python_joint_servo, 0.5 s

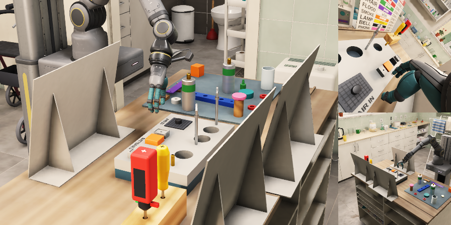R joints 8 36 -18 98 -40 34 91, 485 -268 132, 0 -1 -100, 15 -99 1, 52, tips 13 7 105, 18 72 106, 4 72 105. Torso joints 583. Base. Camera 1144 -1468 689, -43 82 -39, 89 46 -1
arm.servo_j([0.135, 0.622, -0.322, 1.707, -0.691, 0.601, 1.582])
arm.gripper.move(0.052)
arm.move_thumb(0.013, 0.007, 0.105)
arm.move_index(0.018, 0.072, 0.106)
arm.move_middle(0.004, 0.072, 0.105)
torso.move(0.583)
base.move(0.000, 0.000, 0.000)

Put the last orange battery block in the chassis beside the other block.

arm.servo_j([-0.230, 0.289, -0.372, 2.168, -0.932, 0.585, 1.854])
